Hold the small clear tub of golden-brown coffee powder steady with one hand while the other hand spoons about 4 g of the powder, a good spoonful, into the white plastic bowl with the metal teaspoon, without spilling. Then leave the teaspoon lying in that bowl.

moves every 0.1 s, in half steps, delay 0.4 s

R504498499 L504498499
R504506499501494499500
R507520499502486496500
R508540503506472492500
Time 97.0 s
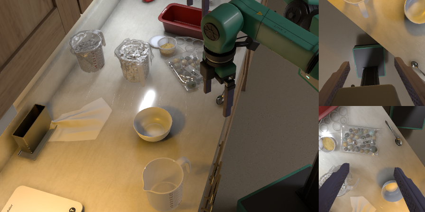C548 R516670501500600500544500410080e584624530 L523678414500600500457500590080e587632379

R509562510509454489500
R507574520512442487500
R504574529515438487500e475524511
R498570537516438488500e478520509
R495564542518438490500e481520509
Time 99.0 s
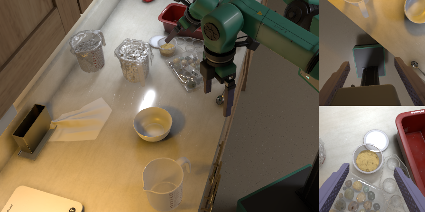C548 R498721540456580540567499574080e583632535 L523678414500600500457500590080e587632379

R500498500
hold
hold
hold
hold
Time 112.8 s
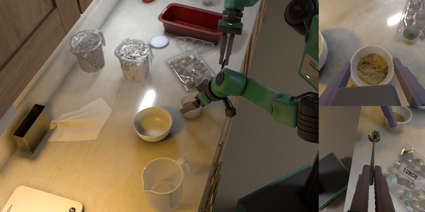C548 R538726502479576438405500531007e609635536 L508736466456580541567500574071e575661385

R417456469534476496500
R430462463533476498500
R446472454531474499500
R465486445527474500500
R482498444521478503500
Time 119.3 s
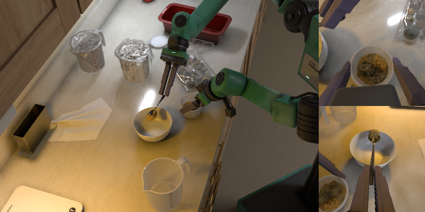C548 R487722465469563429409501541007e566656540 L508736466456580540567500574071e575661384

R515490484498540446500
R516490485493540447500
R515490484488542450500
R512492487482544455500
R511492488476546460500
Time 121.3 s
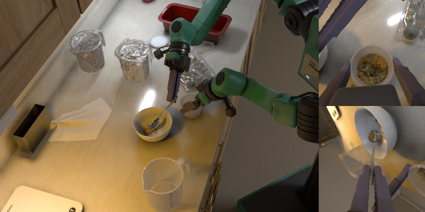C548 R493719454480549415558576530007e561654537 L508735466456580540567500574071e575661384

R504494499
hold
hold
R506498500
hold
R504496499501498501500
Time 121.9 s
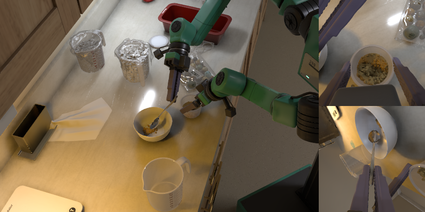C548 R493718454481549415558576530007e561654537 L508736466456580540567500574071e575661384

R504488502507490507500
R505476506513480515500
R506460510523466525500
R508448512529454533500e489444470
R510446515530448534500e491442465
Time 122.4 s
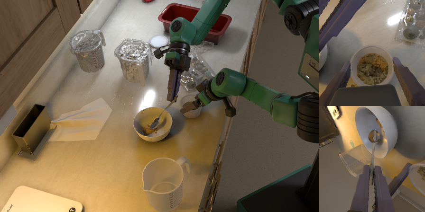C548 R493718454481549415557576532007e561653537 L508736466456580540567500574071e575661384

R512452519529448536500e493452468
R517464528526446536500
R523478535526446536500
R524488540525444534500
R527494543523442533500
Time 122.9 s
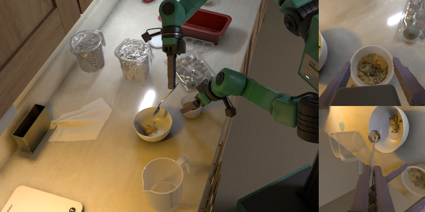C548 R494708458495564423522576561007e560641531 L508736466456580540567500574071e575661384

R530496546523442533500
R531496550523444533500
R533496556522444531500
R536494562521442532500e536486511
R537494572521440532500
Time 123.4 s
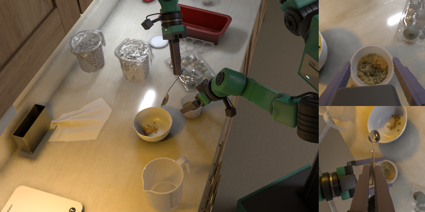C548 R499702467507581442462556573007e561634528 L508736466456580540567500574071e575661384

R542496578521442532500
R543506564522450528500
R541516541527462522500
R527528497526488512500e507490493
R510538457520512501500e467492484
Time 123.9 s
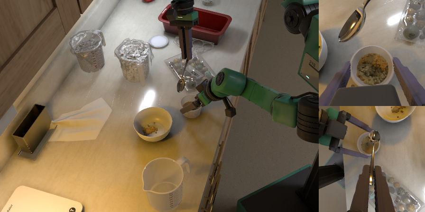C548 R508701486503594466411519542007e572631531 L508736466456580540567500574071e575661384

R500546449513516497500e453494480
R501548462506510498500
R501542477501506501500
R502536487
R502530490
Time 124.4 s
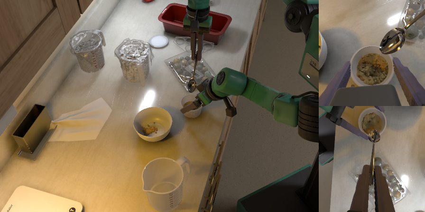C548 R515707490496599486404500528007e578629532 L509735466455580540567500574071e575661384

R501526489
R498522486494500502500
R497520487487500503500
R499516493481500506500
R501512499477500510500
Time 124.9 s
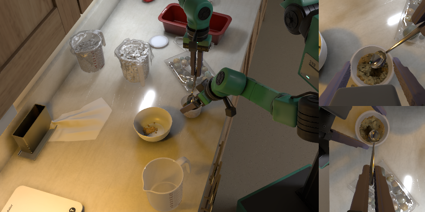C548 R514720483496599489406500533007e570630529 L508735467456580540567500574071e575661384

R507508505474500510500
R509506508474500510500
R507504507474500510500
R505504509474500510500
R506504510474500510500e536524519
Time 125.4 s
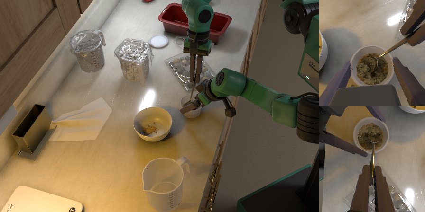C548 R513725481491596473406500533007e571636534 L508736466456580540567500574071e575661384

R508504512474500510500e537524518
R509502513474500510500e532530515
R508502512474500510500
R506500510474500510500
R505498509474500510500
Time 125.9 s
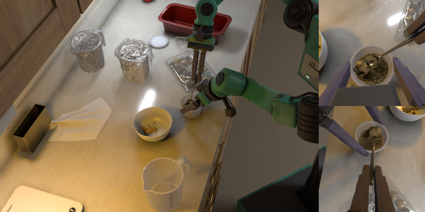C548 R514726484483586452406500533007e583643541 L508736466456580540567500574071e575661384

R505498506474500510500
R505498503474500510500
R505498503474500510500
R503498503475500508500
R504498502481500506500
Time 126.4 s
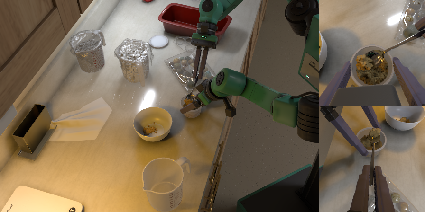C548 R515727487475567430406500533007e592651545 L508736466456580540567500574071e575661384

R503498500490500504500
R503498500496500501500
hold
hold
hold
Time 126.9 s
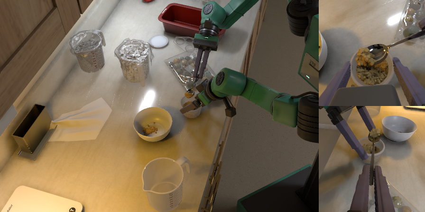C548 R516727488471549418406500533007e596660547 L508736466456580540567500574071e575661384

hold
R503500497
hold
hold
R503498500
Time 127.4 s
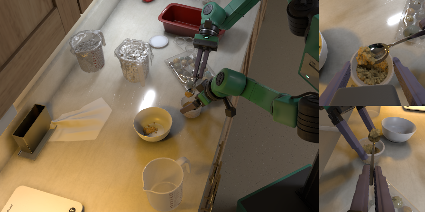C548 R516727488471548417406500533007e596661547 L508736466456580540567500574071e575661384

hold
R503498500499500501500
R501496501499498501500
R501494504500496500500
R502490511500492500500
R500484521500488500500
R489480518500484500500
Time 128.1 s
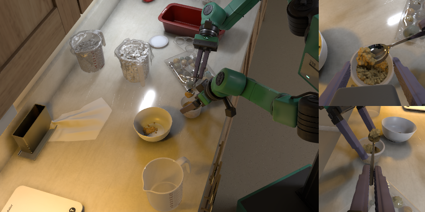C548 R516727488471547417406500533007e595661547 L508736466456580540567500574071e575661384

R467478499500486500500
R448480471
R437488441500506500500
R432494424501516501500
R433494418501522501500
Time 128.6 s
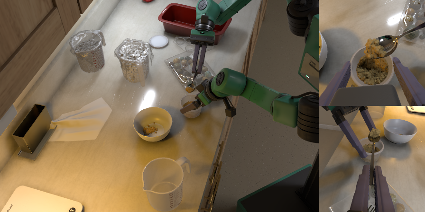C548 R514724492479547414403500524007e591661547 L508735466456580540567500574071e575661384

R437494420506522500500
R441496427511522498500
R454496442516518494500
R477498467523510490500
R495502486529504485500
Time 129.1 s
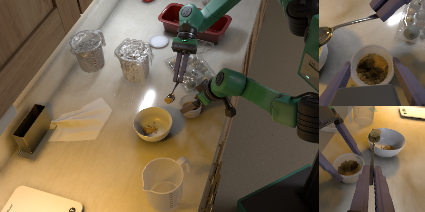C548 R497722477474548416404501530007e578665545 L508736466456580540567500574071e575661384

R505506493536506474500
R507504496534516460500
R507500496519530449500
R510496491505538445500
R515492487498540446500
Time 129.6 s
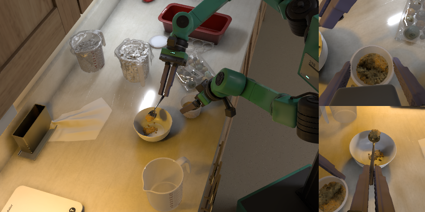C548 R487722464470564430409501541007e566666541 L508736466456580540567500574071e575661384

R516492485495540449500
R516492485489542451500
R514492485482544455500
R512492487476546457500
R511492488473548460500
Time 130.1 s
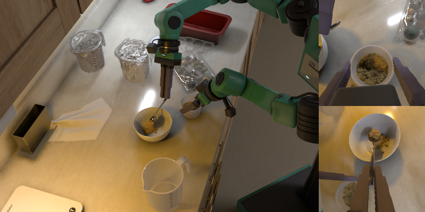C548 R488722462489583445430533564007e555670535 L508736466456580540567500574071e575661384

R509492486471548461500
R508492488470548463500
R508492488470548463500
R508492488473548463500
R506494489473548463500
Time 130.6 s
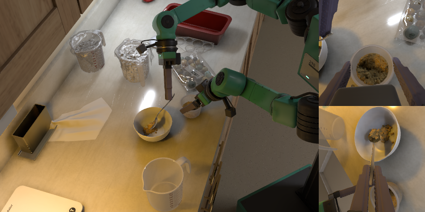C548 R491721458499574433483566573007e555672535 L508736466456580540567500574071e575661384

R505494490475542466500
R505494493479532473500
R504496496487522482500
hold
hold
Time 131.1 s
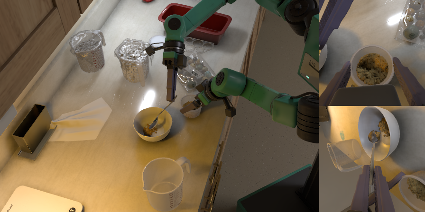C548 R493719455487555418539579547007e562668539 L508736466456580540567500574071e575661384

hold
R504484502505490509500
R505470503513478518500
R507456507523464525500
R508448512528454531500
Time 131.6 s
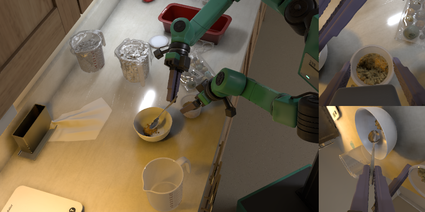C548 R493719455480549415557576530007e565666541 L508736466456580540567500574071e575661384

R509448516530450534500
R510452520530450534500
R515464526529448533500
R521478532526446533500
R525488537523446533500
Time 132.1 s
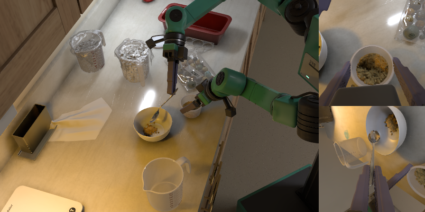C548 R494710456491559420532578554007e562667540 L508736466456580540567500574071e575661384

R527494540522446531500
R530496543522444531500
R531496547522444531500
R531494553522444531500
R532494557521444532500
